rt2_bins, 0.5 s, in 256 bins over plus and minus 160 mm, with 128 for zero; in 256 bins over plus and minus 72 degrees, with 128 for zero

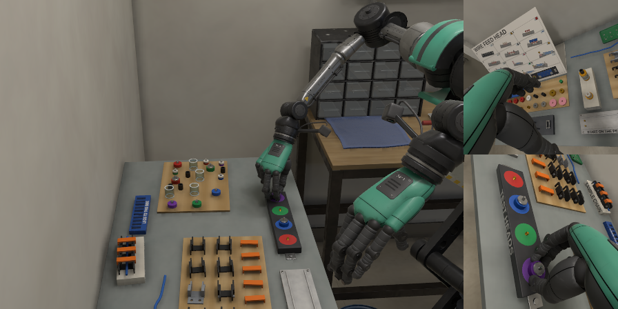R 353 -413 33, -1 0 -100, 86 50 0, 17, tips 14 30 124, 25 61 125, 6 63 125, -10 43 56, -22 42 51. L 564 192 321, 0 0 -100, -100 0 0, 96, tips 15 12 123, 21 -106 124, 4 -106 125, -13 -107 122, -28 -104 102. Base. Camera 1029 693 827, -39 -79 -47, -90 44 0

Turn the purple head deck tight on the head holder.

0 128 129 128 128 128 128 250 128 128 128 128 128 128 128 128 128 128 128 128 128 128 128 128 128 128 128 128 128 0 128 128 128 128 128 128 128 128 128 128 128 128 128 128 128 128 128 128
